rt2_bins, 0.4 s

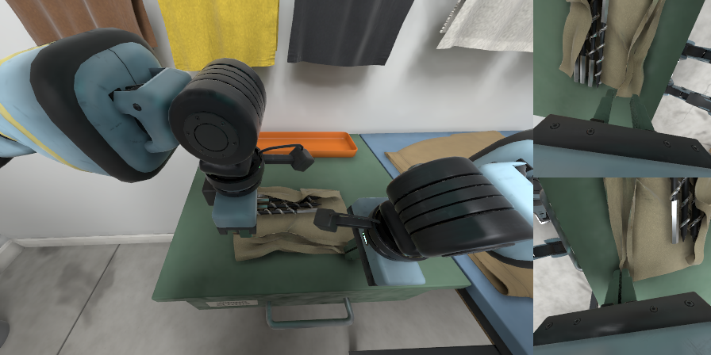R 378 -160 818, 21 0 -98, 98 3 21, 2. L 410 36 874, 8 -1 -100, -100 -1 -8, 30. Base. Head 0 45. Camera 242 0 1153, 71 0 -71, 0 -100 0

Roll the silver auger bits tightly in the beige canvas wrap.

0 128 128 128 128 128 128 254 135 157 136 128 140 128 185 128 128 128 128 128
